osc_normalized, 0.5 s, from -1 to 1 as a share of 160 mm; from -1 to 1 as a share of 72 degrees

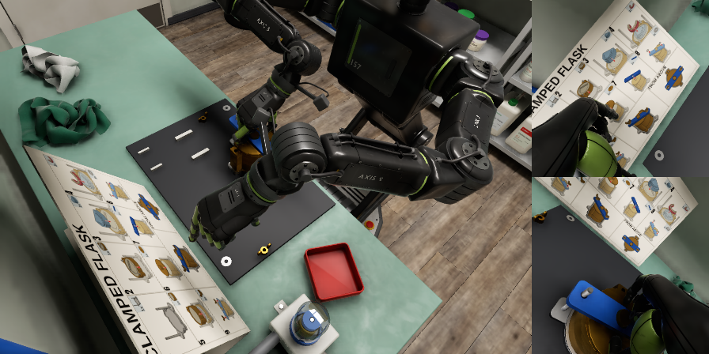R 448 -48 988, 1 -10 -99, 100 -10 2, 31, tips 15 14 107, 16 78 108, 7 43 72, -10 41 61, -21 40 57. L 670 138 1072, -1 1 -100, -92 38 1, 67, tips 15 9 124, 15 -102 125, 6 -44 74, -10 -40 66, -21 -39 59. Base. Camera 815 365 1618, -41 -40 -82, -76 64 7

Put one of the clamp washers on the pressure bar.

[-0.054, -0.197, 0.182, 0.010, 0.011, 0.327, 0.56, 0.008, 0.054, 0.002, 0.002, -0.051, 0.000, 0.000, 0.000, 0.000, 0.000, -0.011, 0.015, -0.003, -0.007, 0.005, -0.001, 0.004, -0.453, -0.018, -0.016, -0.329, 0.37, 0.008, -0.081, -0.109, 0.006, 0.097, -0.111, 0.000, 0.000, 0.000, 0.000, 0.000, 0.000, 0.000, 0.000, 0.000, 0.000, 0.000, 0.000]
